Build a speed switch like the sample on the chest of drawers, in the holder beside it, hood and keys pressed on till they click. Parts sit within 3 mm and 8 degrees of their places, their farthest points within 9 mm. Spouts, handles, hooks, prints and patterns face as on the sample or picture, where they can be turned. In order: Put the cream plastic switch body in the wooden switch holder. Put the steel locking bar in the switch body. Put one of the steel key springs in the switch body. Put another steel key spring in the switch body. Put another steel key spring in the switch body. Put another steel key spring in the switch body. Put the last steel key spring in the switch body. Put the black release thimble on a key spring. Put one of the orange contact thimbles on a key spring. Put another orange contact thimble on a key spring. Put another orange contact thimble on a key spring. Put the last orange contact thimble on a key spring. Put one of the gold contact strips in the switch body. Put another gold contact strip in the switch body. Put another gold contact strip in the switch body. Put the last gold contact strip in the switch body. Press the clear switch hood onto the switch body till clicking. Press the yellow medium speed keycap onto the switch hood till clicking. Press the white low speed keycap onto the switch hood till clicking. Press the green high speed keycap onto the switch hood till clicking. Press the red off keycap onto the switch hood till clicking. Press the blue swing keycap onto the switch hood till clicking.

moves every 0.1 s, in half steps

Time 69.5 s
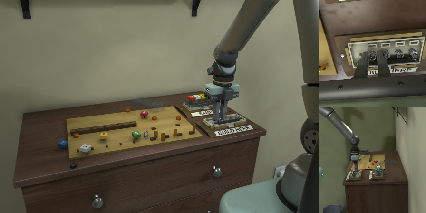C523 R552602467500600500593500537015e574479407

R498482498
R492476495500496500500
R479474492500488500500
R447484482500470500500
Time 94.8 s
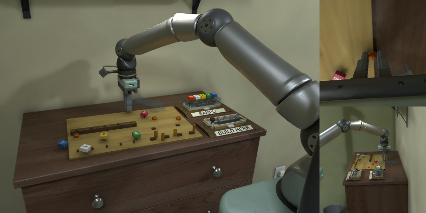C523 R469604493500600500463500593016e536521438

R514462495
R531452491502500498500
R562462479502500494500
R591482468503500490500
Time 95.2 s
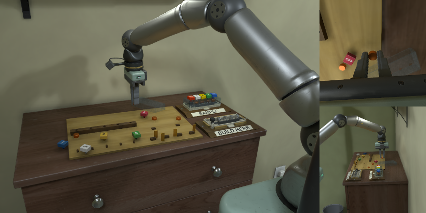C523 R479596490503600502463500593016e542511435

R609492463503500488500
R618496460503500488500
R618500460503500488500
R620500460503500488500
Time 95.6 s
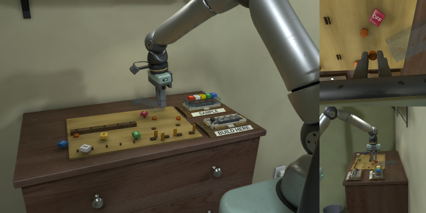C523 R505596481511599505463500593016e554495425

R620498458503500488500
R618498458505500488500
R618500460505500488500
R616500460503500488500
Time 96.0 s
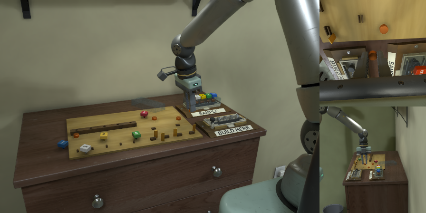C523 R531596472519598508463499593016e566484414

R607500463503500488500
R593500470503500490500
R562502479501500492500
R531502489
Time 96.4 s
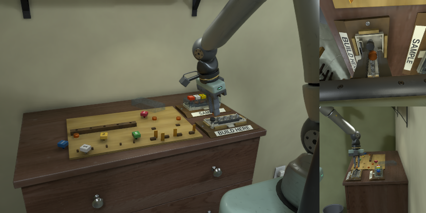C523 R549596466525596510463500593016e573479405

R510502497
hold
hold
hold
R500502500
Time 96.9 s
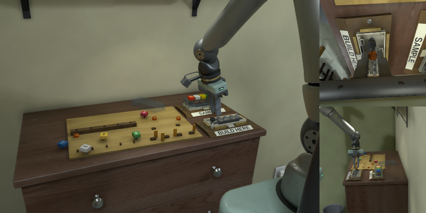C523 R549596466525596510463500593016e573479405

R504504502
R508506503
R508508503
R506508502
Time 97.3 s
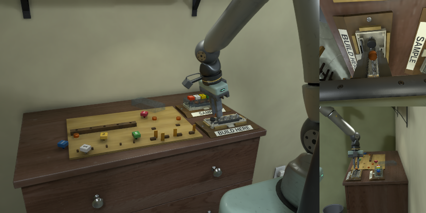C523 R551598467525596510463500593016e573479406

R506508502
R504506502
R502504500
R502502500
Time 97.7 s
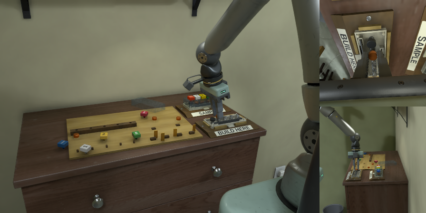C523 R552599467525596510463500593016e573479407

R504500502
R504500502
R502502500
R500504500
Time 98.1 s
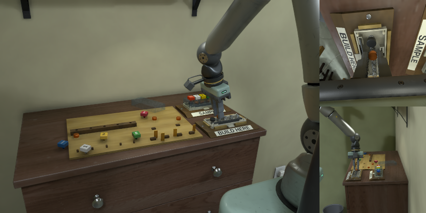C523 R552599467525596510463500593016e573479407

R500506500
hold
hold
R500502500497502512500
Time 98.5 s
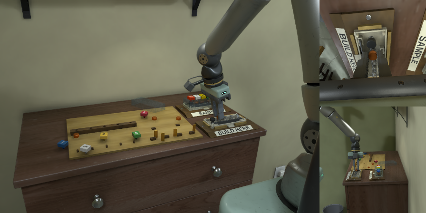C523 R552600467524597509463500593016e573480407

R500504500492502521500
R502502500490500527500
R500502500490500525510
R500500500495500516506
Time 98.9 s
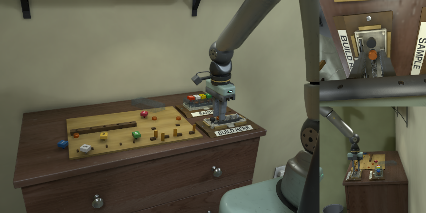C523 R553600467506600503464500593026e578479408

hold
hold
hold
hold
R500494500
